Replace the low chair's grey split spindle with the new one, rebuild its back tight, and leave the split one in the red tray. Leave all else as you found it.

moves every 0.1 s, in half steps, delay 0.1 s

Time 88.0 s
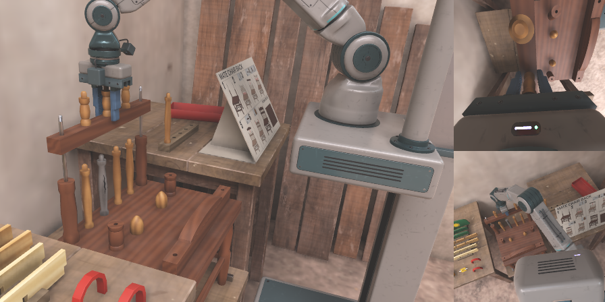C522 R433572466501600500595499469032e506467484

R502406499
R506418498
R514434496
R537462488e536464489
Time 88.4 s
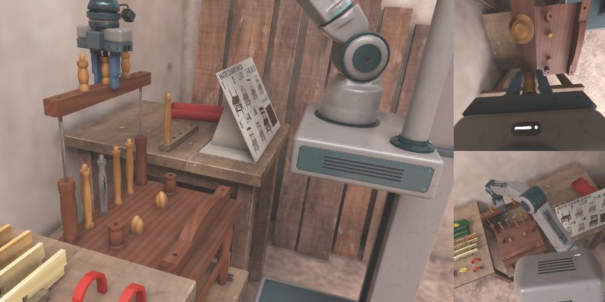C522 R434553465501600500595499469032e513459484

R564490480
R592510469
R610522464
R614544462
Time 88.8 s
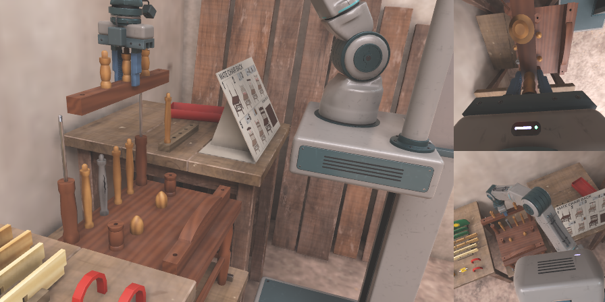C522 R450550460501600500595499469032e522450482

R604568466
R577596476
R551616484
R531630489
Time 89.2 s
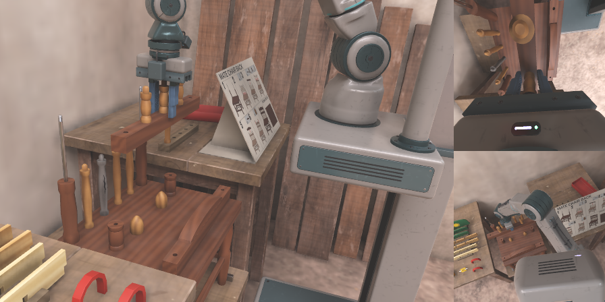C522 R470567454501600500595499469032e529446479

R522634493
R517636496
R514634496
R508628497
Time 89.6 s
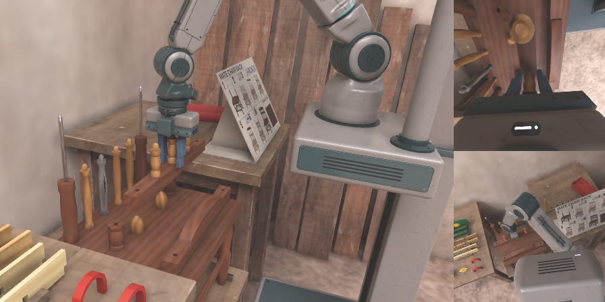C522 R474593453501600500595499469032e514459473

R503618501
R501594502
R500570500
R499548498
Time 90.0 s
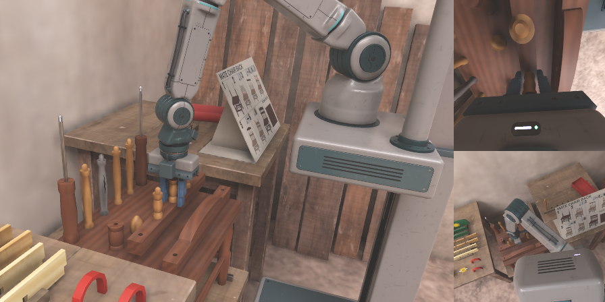C522 R475621452501600500595499469032e501477466

R500534500
R500518500
hold
hold
